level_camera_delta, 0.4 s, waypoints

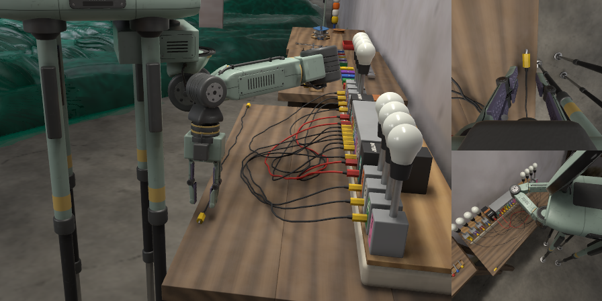R -39 540 1072, -1 100 -9, -98 0 18, 34. Base. Camera 588, 1 37 93, 100 -2 0

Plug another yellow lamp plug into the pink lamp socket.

R498528488500500500488 B500500500
